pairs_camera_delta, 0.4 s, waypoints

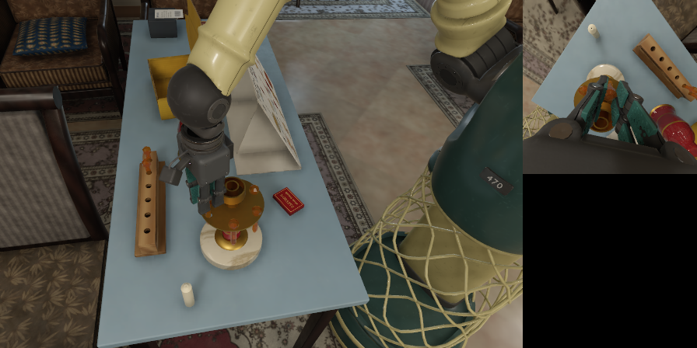R -103 43 642, -8 65 76, -59 -64 49, 17. Base. Camera 747, 7 -65 -76

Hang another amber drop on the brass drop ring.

position x=-2 y=+23 z=+28 rotation rx=+0.0 ry=-0.1 rz=+0.1 grip=-17 | base forward=+0 left=+0 turn_left=+0.0
